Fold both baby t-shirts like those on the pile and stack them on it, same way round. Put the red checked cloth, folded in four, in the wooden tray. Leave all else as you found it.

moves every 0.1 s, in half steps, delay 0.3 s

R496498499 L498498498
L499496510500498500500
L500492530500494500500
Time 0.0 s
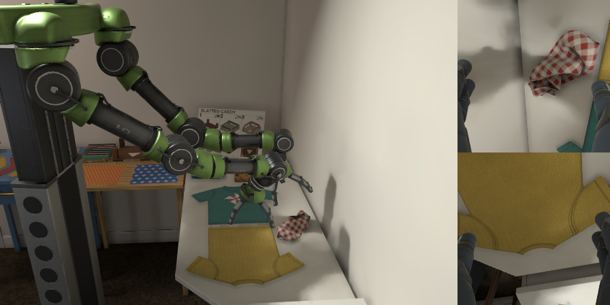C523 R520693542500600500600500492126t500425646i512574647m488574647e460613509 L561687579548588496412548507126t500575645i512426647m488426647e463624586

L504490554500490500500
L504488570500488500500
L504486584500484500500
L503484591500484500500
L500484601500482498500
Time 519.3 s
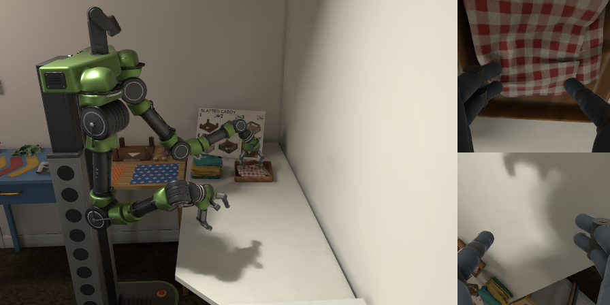C523 R488696557534587536434549443090t500446646i512553647m488553647e382690552 L529717720502600500600498499070t500544646i512457647m488457647e435677681

L493452523499500494500t500504500i500496500m500496500
L493454523t500506500i500494500m500494500
L493454525501500494500
L493456525t500506500i500494500m500494500
L491460525501500496500
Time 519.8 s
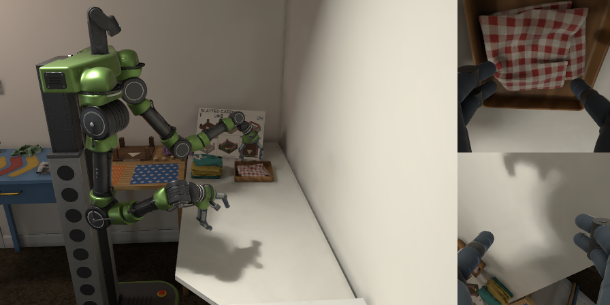C523 R488696557534587536434549443090t500446646i512553647m488553647e382690552 L528707724505600499600495499083t500551646i512450647m488450647e436676683

L492462527499500496500t500506500i500494500m500494500
L494466527499500496500
L493468525499500496500t500505500i500495500m500495500
L493472523t500504500i500495500m500495500
L493476521
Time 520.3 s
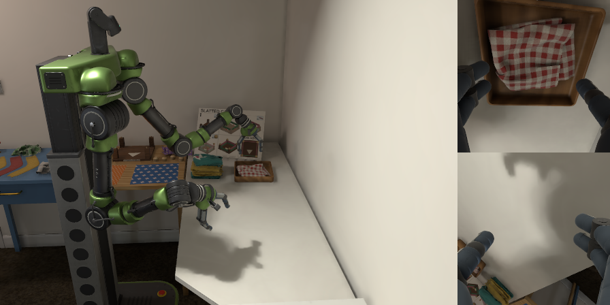C523 R488696557534587536434549443090t500446646i512553647m488553647e382690552 L527699730508600500600492499097t500558646i512443647m488444647e436675687

L494480517500500498500t500502500
L495486509
hold
hold
hold
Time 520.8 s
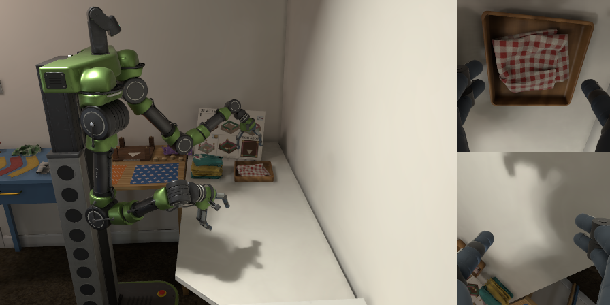C523 R488696557534587536434549443090t500446646i512553647m488553647e382690552 L526694735510599499599490499109t500564646i512437647m488437647e437673690

hold
L511498494t500498500
L527500490502498498500t500493501i500504501m500504501
L542500484501498496500t500498500i500501500m500501500
L552502481t500491501i500507501m500507501
L557506478501496494500t500500499i500501499m500501499
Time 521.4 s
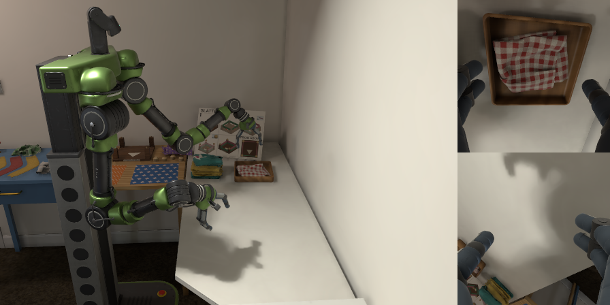C523 R488696557534587536434549443090t500446646i512553647m488553647e382690552 L526693735511599499599489499110t500564646i512437647m488437647e437672690

L561510477t500496500i500502500m500502500
L565512475501496494500t500486501i500510501m500510501
L567516474501496494500t500498499i500503499m500503499
L565522475501496494500i500502499m500502499
L563526475501496492500t500499499i500500499m500500499
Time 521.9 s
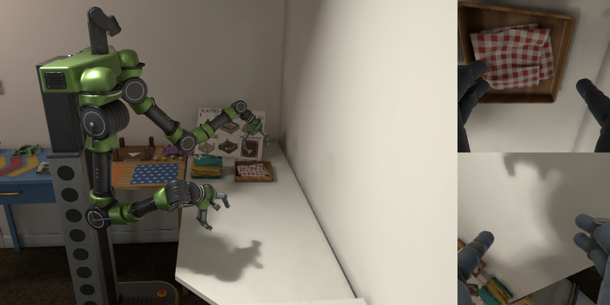C523 R488696557534587536434549443090t500446646i512553647m488553647e382690552 L537694732513599500599487501100t500558646i512441647m488441647e442670689

L559530475501494492500t500488499i500507500m500507500
L555532478501494492500t500497500i500504500m500504500
L550536481501494492500t500499500i500501500m500501500
L544540484501496492500i500503500m500503500
L536540487501496492500t500497500i500502500m500502500
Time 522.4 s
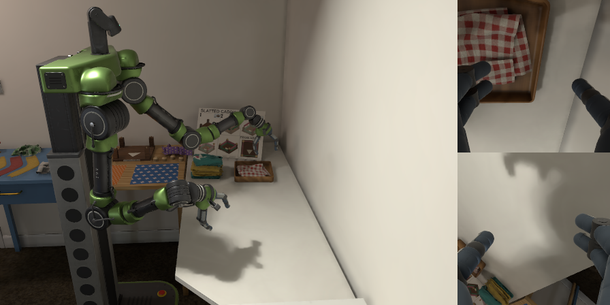C523 R488696557534587536434549443090t500446646i512553647m488553647e382690552 L550699727517599501598483504086t500550646i512447647m488447647e448666687

L529540490501496492500t500490500i500506500m500505500
L519540491501496494500t500499500i500500499m500500499
L513542494501494494500t500493500i500507500m500507500
L508544497t500504500i500501500m500502500
L504546497500494498500
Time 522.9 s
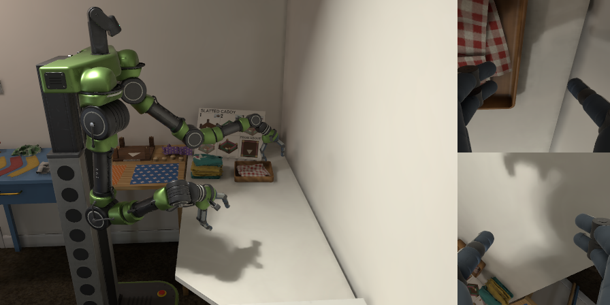C523 R488696557534587536434549443090t500446646i512553647m488553647e382690552 L560707724522598502597478507076t500545646i512452647m488452647e452663686

L502546498m500499500
L502544498500496500500
L500540498
L500534498500496500500
L498522498
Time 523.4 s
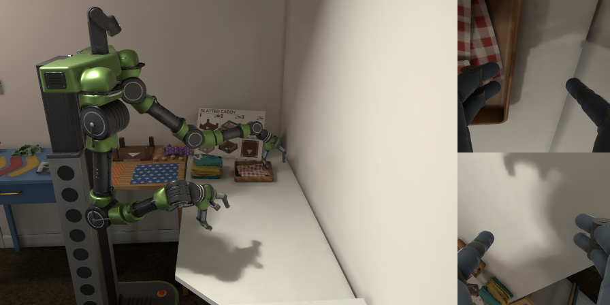C523 R488696557534587536434549443090t500446646i512553647m488553647e382690552 L562716724524597503596476510074t500546646i512455647m488455647e452663685

hold
hold
hold
hold
L500498500
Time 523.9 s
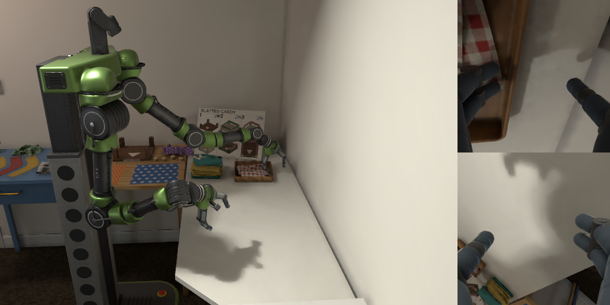C523 R488696557534587536434549443090t500446646i512553647m488553647e382690552 L562723724524597503596476512075t500546646i512455647m488455647e453662685

L500500500
L500502498
L498504498
L498506498
L498506498
hold
L500504498502502498500
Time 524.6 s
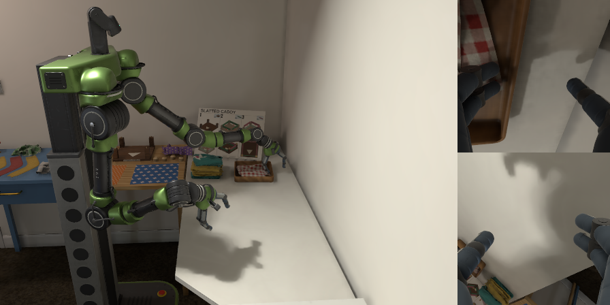C523 R488696557534587536434549443090t500446646i512553647m488553647e382690552 L562724724524597503596476512075t500546646i512455647m488455647e453662685

L500504498
L498506498
L498504498500500500500
L498498498
hold
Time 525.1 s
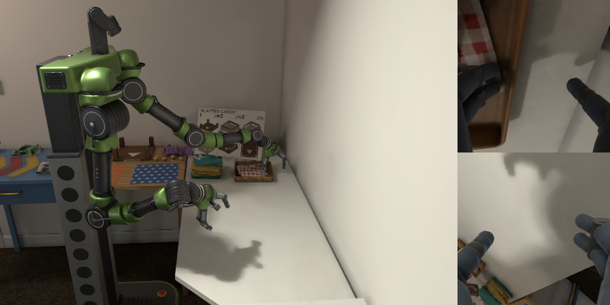C523 R488696557534587536434549443090t500446646i512553647m488553647e382690552 L562725724525597503596475512075t500546646i512455647m488455647e453662685

hold
hold
hold
hold
L496498499m500499500
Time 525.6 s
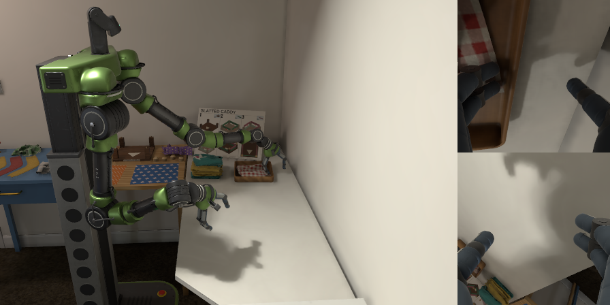C523 R488696557534587536434549443090t500446646i512553647m488553647e382690552 L563725723524597503596476512075t500546646i512455647m488455647e454662685

L496498499500502500500
L493498497
L491498495500504500500
L491498493500504500500
L491498493500506498500
L489498492
L489498492500506500500
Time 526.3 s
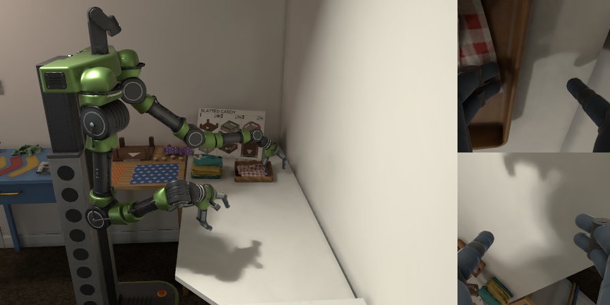C523 R488696557534587536434549443090t500446646i512553647m488553647e382690552 L562725723524597503596476511075t500546646i512455647m488455647e453663685

L489498492500506500500
L489498492500506500500
L489498493500506500500
L489498493500506500500
L489498493
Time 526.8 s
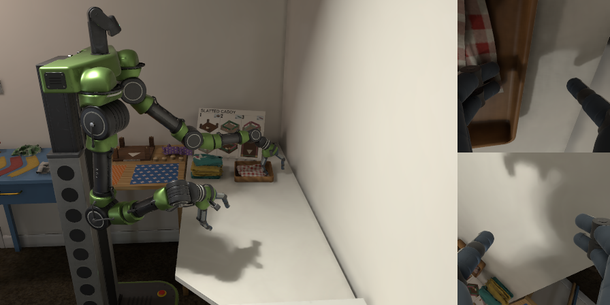C523 R488696557534587536434549443090t500446646i512553647m488553647e382690552 L560725722524597502597476507075t500546646i512455647m488455647e451665684

L491498493500504500500
L493498493500504500500
L493498495
hold
hold
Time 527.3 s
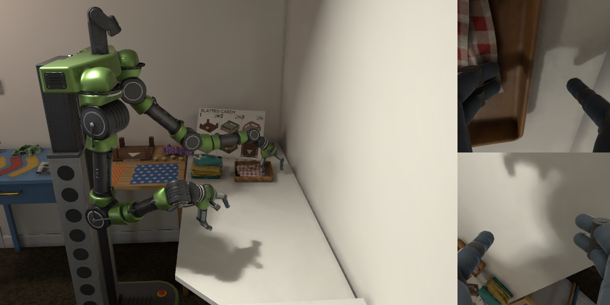C523 R488696557534587536434549443090t500446646i512553647m488553647e382690552 L558725720524597501597476503075t500546646i512455647m488455647e449667684

hold
L498490498
L498480498
L498470498
L498464498t500501500i500499500
L498460498
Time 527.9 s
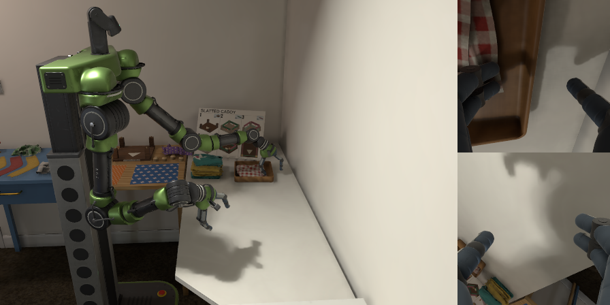C523 R488696557534587536434549443090t500446646i512553647m488553647e382690552 L558725720524597501597476502075t500546646i512455647m488455647e448667684

L498458500t500504500i500496500m500497500
L492456503500502502500i500497500
L487454506501502504500t500504500i500496500m500496500
L479452509501502506500t500504500i500496500m500496500
L471450512501502506500t500504500i500496500m500496500
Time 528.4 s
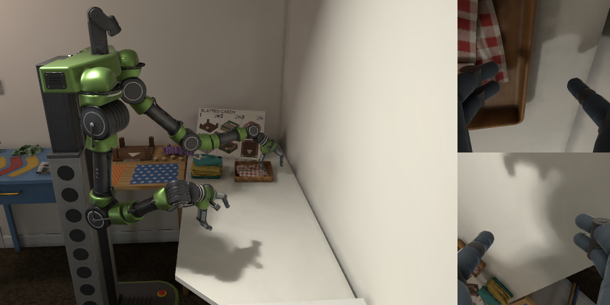C523 R488696557534587536434549443090t500446646i512553647m488553647e382690552 L558718720524597501597476502077t500547646i512454647m488454647e448668683

L464450515499502506500t500505500i500495500m500494500
L458450518499502506500i500496500
L456452520499502506500t500506500i500494500m500494500
L455454523501502506500
L456458520501502506500t500507500i500493500m500493500
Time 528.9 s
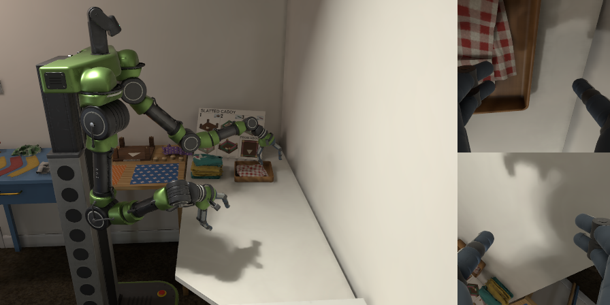C523 R488696557534587536434549443090t500446646i512553647m488553647e382690552 L554709722521598501598479501089t500554646i512448647m488448647e447668684

L456460520499502506500t500504500m500496500
L456464520499500506500t500507500i500493500m500493500
L454464521499500506500
L456468518501502506500t500506500i500494500m500493500
L456470520501502506500t500504500
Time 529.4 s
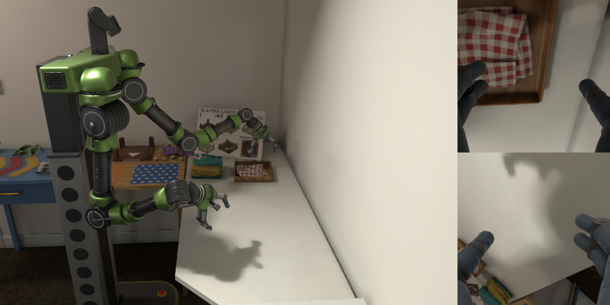C523 R488696557534587536434549443090t500446646i512553647m488553647e382690552 L545701726517598500598483499105t500561646i512440647m488440647e444670686

L458474520t500505500i500495500m500495500
L460476520501500504500t500504500i500496500m500496500
L462478518501500504500t500504500i500496500m500496500
L464480517t500504500i500496500m500496500
L467484513499502504500
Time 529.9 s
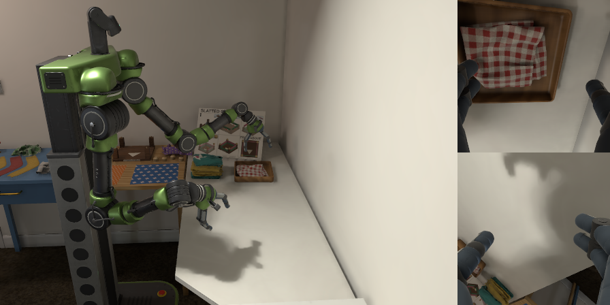C523 R488696557534587536434549443090t500446646i512553647m488553647e382690552 L536695731514599500599486499121t500569646i512432647m488431647e442670688

L473488512
L481492507
hold
hold
hold
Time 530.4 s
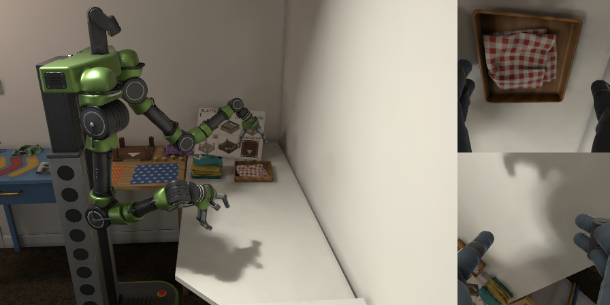C523 R488696557534587536434549443090t500446646i512553647m488553647e382690552 L530691734511599500599489498126t500575646i512426647m488426647e440671690

hold
Rt500498500i500503500m500503500 L494490489500502500500
Rt500495500i500505500m500505500 L489482477500504500500
L485474464502508500500
Rt500495500i500505500m500505500 L482470456502510500500
L476466447500512502500
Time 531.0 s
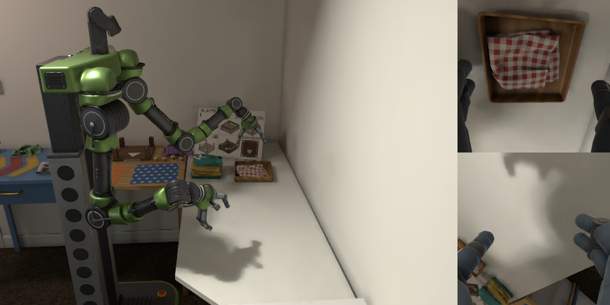C523 R488696557534587536434549443090t500446646i512553647m488553647e382690552 L528691734511599500599489498126t500575646i512426647m488426647e439671690

Rt500495500i500505500m500505500 L474462443500512502500
L473462435500514502500
Rt500495500i500505500m500505500 L470462430500516500500
L467464426500516500500
Rt500496500i500505500m500505500 L465468422498518500500
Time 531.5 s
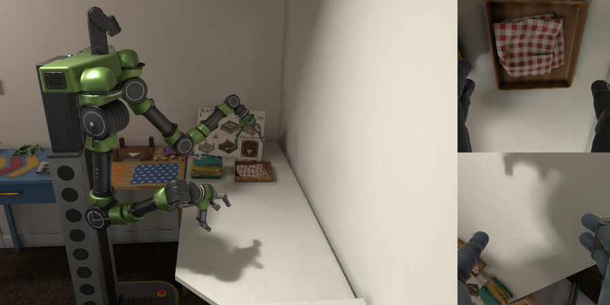C523 R488696557534587536434549443103t500439646i512560647m488560647e382690552 L525685726511599500599489491126t500575646i512426647m488426647e438673687

L464474418498520500500
Rt500496500i500504500m500505500 L464478416498524500500
L461482413498526500500
Rt500495500i500504500m500504500 L461482413498528498500
Rt500497500 L461484413498528498500
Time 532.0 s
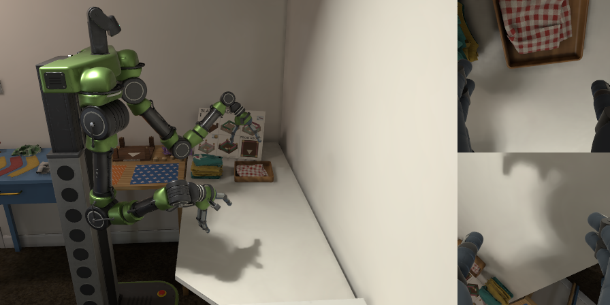C523 R488696557534587536434549443117t500433646i512567647m488567647e382690552 L519678711511599498597489480126t500575646i512426647m488426647e435677682

Rt500496500i500504500m500504500 L462486415500528498500
L462488417500526498500
L462490419498524498500
L463490422498522500500
L465492426498522500500
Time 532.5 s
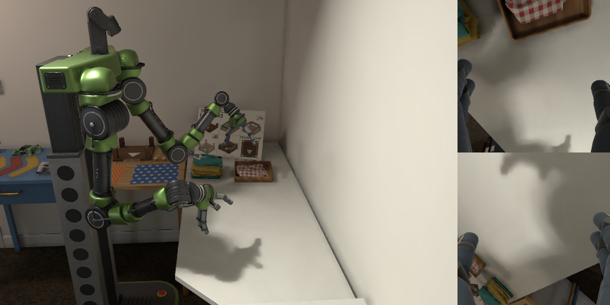C523 R488696557534587536434549443126t500427646i512572647m488572647e383690552 L512675694511599496592488462126t500575646i512426647m488426647e432680676

L468494432498520500500
L471496439498518498500
L474498447498516498500
L478498457500514498500
L486498470
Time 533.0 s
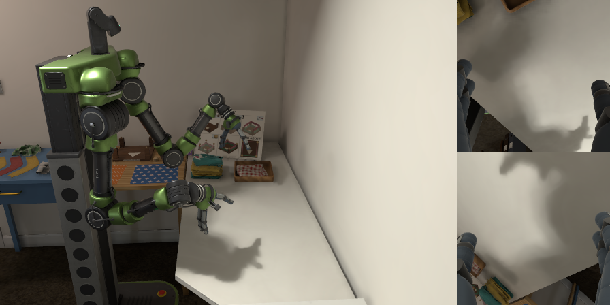C523 R488696557534587536434549443126t500425646i512574647m488574647e383690552 L505674678511599494584487448126t500575646i512426647m488426647e428683671

L492498483
hold
hold
hold
hold
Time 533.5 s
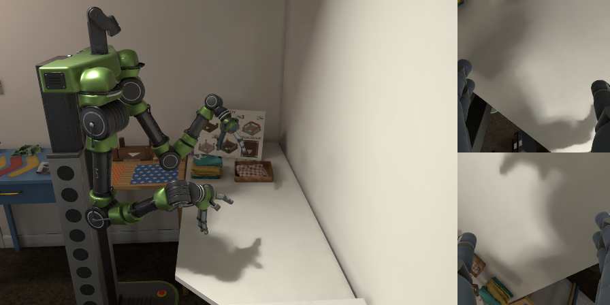C523 R488696557534587536434549443126t500425646i512574647m488574647e383690552 L501673670511599492579486441126t500575646i512426647m488426647e426684668

hold
hold
hold
L498500500
hold
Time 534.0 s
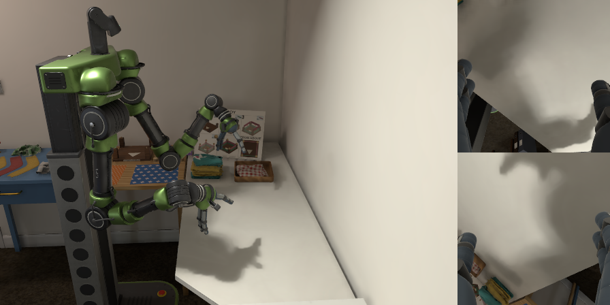C523 R488696557534587536434549443126t500425646i512574647m488574647e383690552 L501673670511599492579486441126t500575646i512426647m488426647e425684668

hold
hold
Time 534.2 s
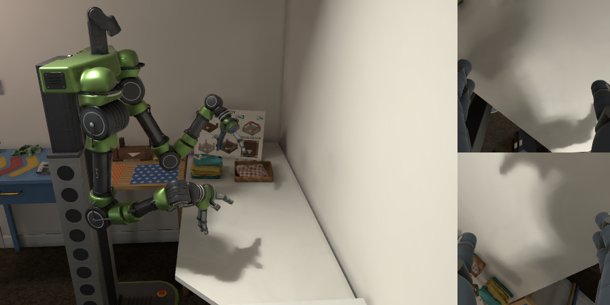C523 R488696557534587536434549443126t500425646i512574647m488574647e383690552 L501673670511599492579486441126t500575646i512426647m488426647e425684668

L498498500
done
